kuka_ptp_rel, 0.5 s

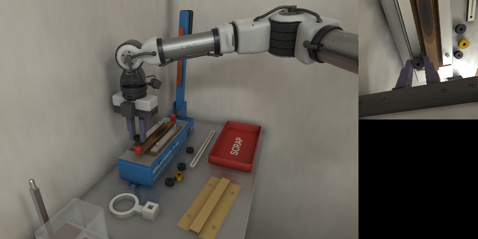R joints 31 99 -102 79 -79 80 113, 837 75 100, 1 0 -100, -92 -38 -1, 23. Torso joints 686. Base. Camera 345 405 428, 64 -64 -43, -71 -71 0

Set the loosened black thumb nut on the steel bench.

PTP_REL {A1 0.02, A2 -1.05, A3 1.38, A4 -0.40, A5 -1.22, A6 1.30, A7 -35.85}
GRIP(14.5)
